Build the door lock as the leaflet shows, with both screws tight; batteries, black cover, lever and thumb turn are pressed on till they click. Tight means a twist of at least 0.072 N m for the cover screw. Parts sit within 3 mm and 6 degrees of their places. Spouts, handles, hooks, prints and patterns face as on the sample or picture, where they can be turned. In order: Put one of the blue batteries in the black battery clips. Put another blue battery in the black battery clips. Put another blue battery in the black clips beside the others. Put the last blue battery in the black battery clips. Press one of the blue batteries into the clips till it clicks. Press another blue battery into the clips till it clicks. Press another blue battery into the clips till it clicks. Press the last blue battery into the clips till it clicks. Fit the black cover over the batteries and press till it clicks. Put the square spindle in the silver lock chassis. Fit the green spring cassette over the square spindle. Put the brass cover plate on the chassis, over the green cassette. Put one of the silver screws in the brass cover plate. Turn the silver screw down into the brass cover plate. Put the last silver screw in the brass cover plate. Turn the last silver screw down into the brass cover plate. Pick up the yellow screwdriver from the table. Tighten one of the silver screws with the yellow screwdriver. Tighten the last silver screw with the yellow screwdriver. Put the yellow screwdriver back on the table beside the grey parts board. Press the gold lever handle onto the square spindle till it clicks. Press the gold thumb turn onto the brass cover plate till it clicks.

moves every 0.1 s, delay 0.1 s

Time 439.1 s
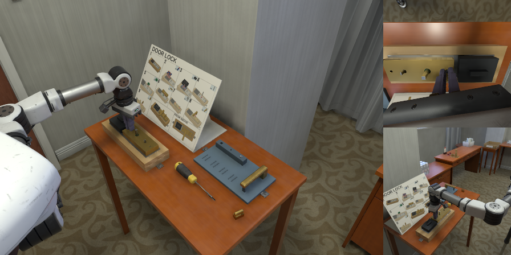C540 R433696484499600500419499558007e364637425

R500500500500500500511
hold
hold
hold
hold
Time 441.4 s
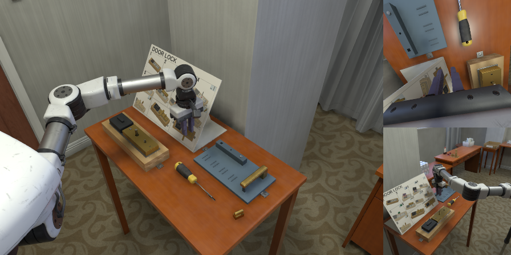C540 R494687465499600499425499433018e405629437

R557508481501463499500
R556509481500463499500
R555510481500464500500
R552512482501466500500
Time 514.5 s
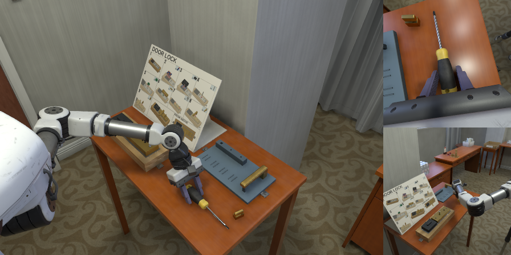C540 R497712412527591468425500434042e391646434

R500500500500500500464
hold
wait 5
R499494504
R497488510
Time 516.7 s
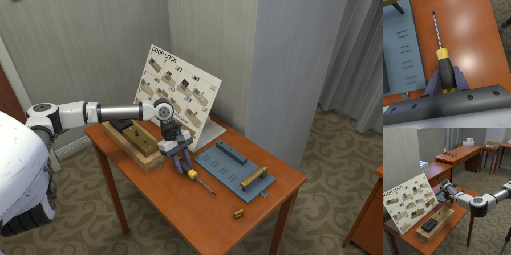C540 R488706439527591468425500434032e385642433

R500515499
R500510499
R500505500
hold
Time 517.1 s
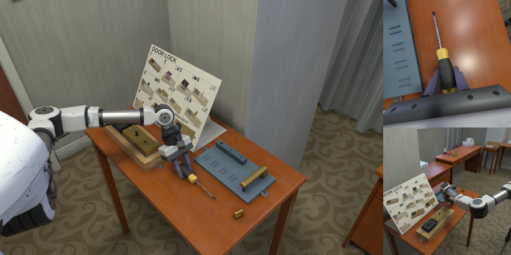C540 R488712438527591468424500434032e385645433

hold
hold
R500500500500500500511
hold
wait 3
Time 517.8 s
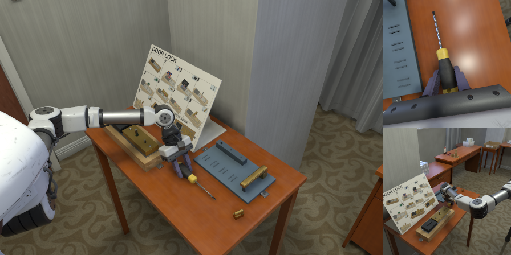C540 R488712438527591468424500434041e386645433

hold
hold
hold
R500491500
R501481500500499500500
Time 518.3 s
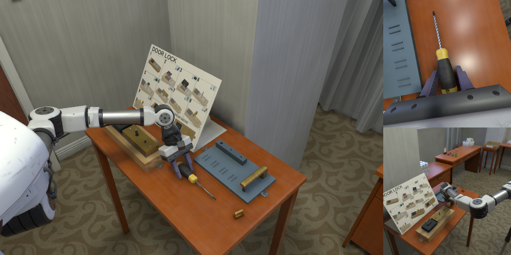C540 R488712438527591468424500434043e386645433

R507476499500495501500
R515476497501490503500e509487504
R531479495502480505500
R545482494503470506500
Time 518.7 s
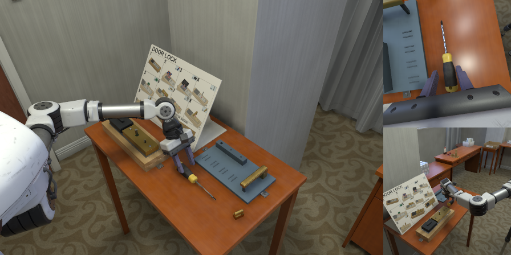C540 R491703438528591471430499429043e387640434

R553484493504464505500
R556486493504461504500
R556487493503461501500
R557488494503460499500e554483497
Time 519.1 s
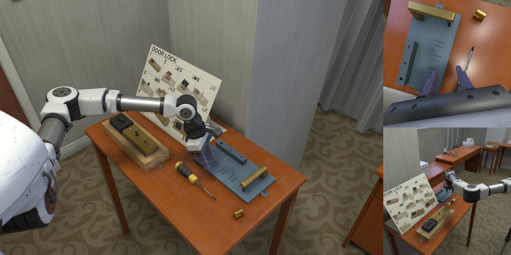C540 R513696436530595490473499404043e405629437

R557489494503460497500e556487493
R556491493503461495500e557491489
R553493494503463493500e552496487
R547496495502467492500e548501485
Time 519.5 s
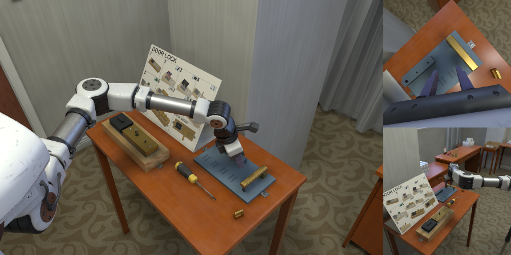C540 R538691434532594513531503405043e429623436

R536499497501475493500e538502486
R524501498501483495500
R512500499501491497500
hold
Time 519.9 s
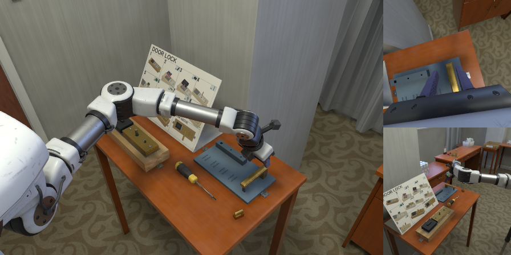C540 R554690432533590528565500424043e446624430

hold
R500500501500500500500
R501502501500500500492
R503510503
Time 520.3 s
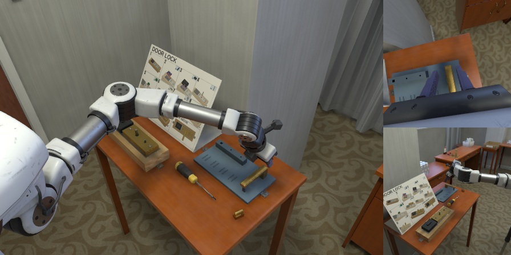C540 R555690432533590530567500426043e447624430

R505519505
R504524504
R502525502
R501521500
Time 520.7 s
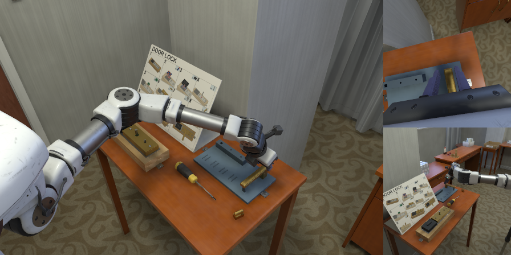C540 R557698434533590530567500426035e449628429

R501515500
R500508500
hold
R500500500
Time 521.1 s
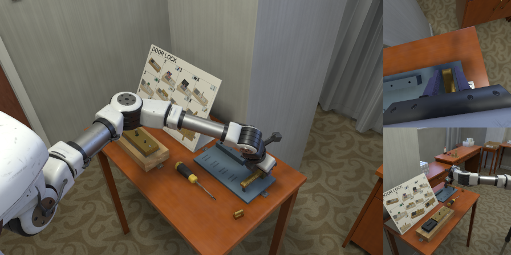C540 R557704434533590530567500426035e449632429

hold
R500500500500500500465
hold
hold
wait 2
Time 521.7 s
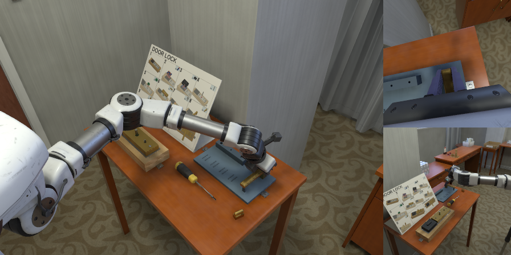C540 R557704434533590530567500426022e449632429

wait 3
R500490500
R498481501
R491475504
R480474508
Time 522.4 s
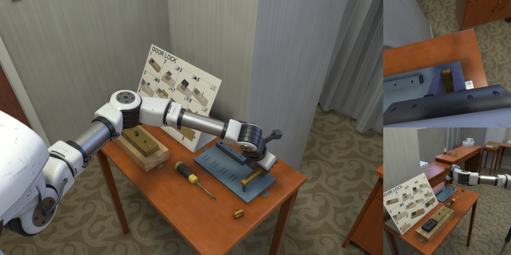C540 R557700434533589530567500426022e449630429

R467473513
R455475517
R449479520
R447482521
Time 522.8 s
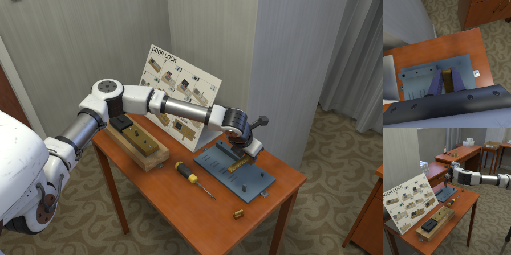C540 R543689439533589530567500426022e434623434

R445484521
R445486522
R445487522
R445489522
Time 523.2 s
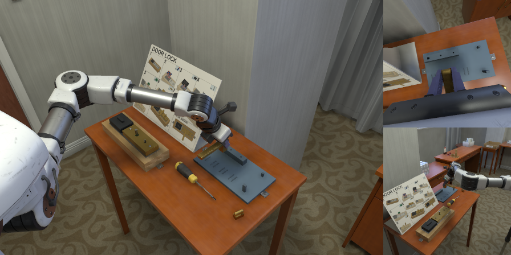C540 R520681448534589530567500426022e410617437

R445491522500500501500
R445492522
R445493522
R445494522
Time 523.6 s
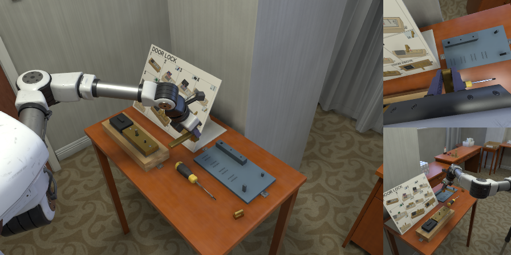C540 R495677457533589530567500426022e386615433

R445496522
R445498522
R445500522
R446502522
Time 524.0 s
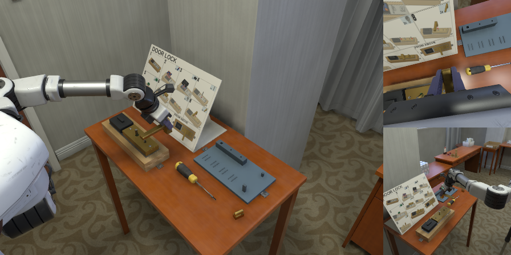C540 R471675465533589530567500425022e364615424

R449505521
R455507519
R465507514
R476506509
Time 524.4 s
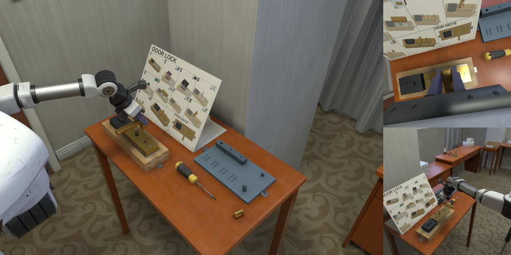C540 R448677474533589530567500425022e349618413

R488503505
hold
hold
hold
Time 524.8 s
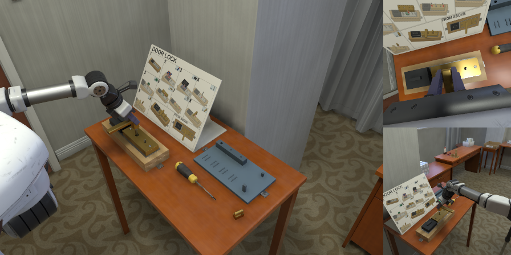C540 R442679476533590530567500426022e346620410

hold
R500504500
R499508500
R499510500
R500508499
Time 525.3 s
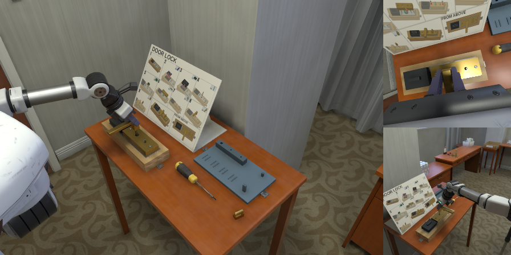C540 R442681476533590530567501425022e346621410

R500504499
R500501500
hold
hold
R500505500
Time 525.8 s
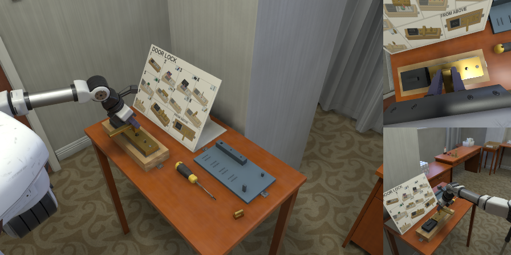C540 R442683476533590530567500426022e346622410

R500511500
R500513500
R500511500
R500510500
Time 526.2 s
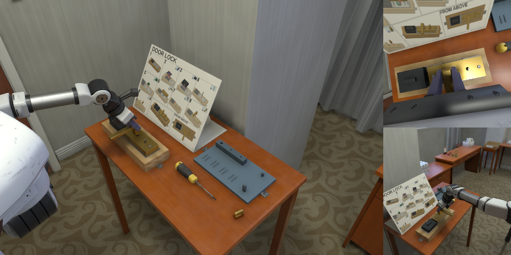C540 R442687476533590530567500426022e346624411

R501508501
R501511502
R502513502
R502514502
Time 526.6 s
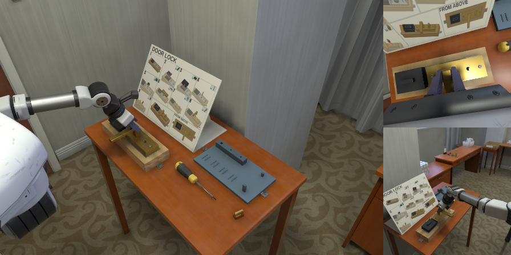C540 R442689476533589530567501426022e346625411

R502513502
R501510502
R501506501
R500503501
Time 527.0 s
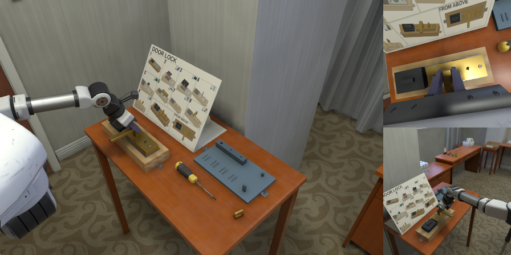C540 R442689476533589530567501426022e346625411

R500500501
hold
R500499500
hold
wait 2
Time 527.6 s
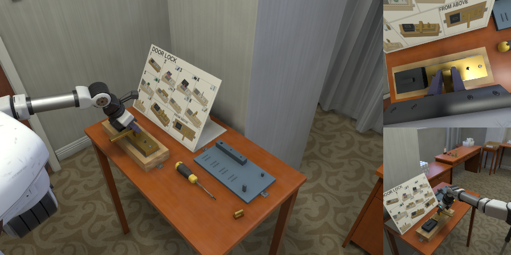C540 R442689476533589530567501426022e346625410

R500498500
hold
hold
R500499500499500500512
hold
hold
R499499500
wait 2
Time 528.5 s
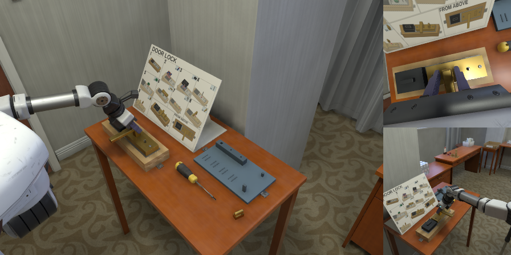C540 R442689476533590530567500425034e346625410

hold
hold
R500491500
R501480499
R503475497
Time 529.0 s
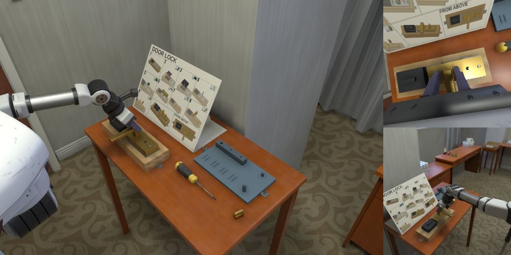C540 R442686476533590530567500426034e346624410

R507475493
R517481483500502501500
R528488473500503501500
R537496464500503501500
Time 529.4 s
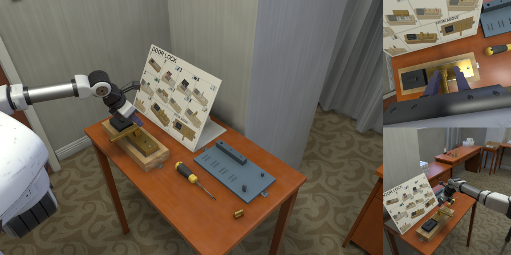C540 R447676471533590529565500424034e347618411

R542501459499504500500
R544505456499504500500
R544506456499504501500
R544507457500504501500
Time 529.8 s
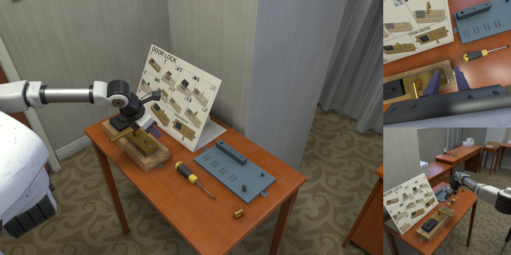C540 R466677454534590527561500421034e356615418

R543509457500504500500
R543510457499504500500
R543510457499504500500
R543511457500504500500
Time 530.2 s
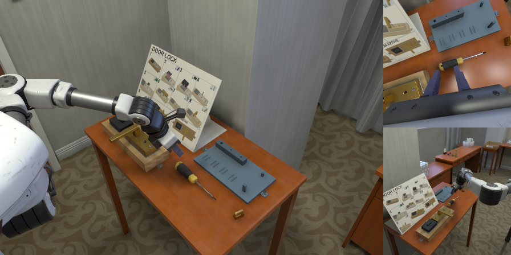C540 R486681436535591524557500418034e373614428

R543512458500504500500
R543513458499504501500
R543514459499504501500
R543515459500504500500
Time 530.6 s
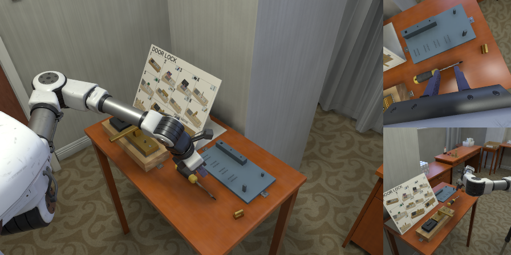C540 R506686417535591521552500414034e398617436

R542516459500504499500
R540517461500504500500
R536517465500504500500
R527514474e538509491
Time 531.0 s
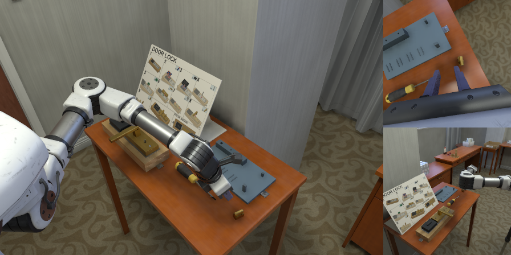C540 R524694401536591519547500412034e424623437

R518510482e524504494
R509504491499501499500
hold
hold
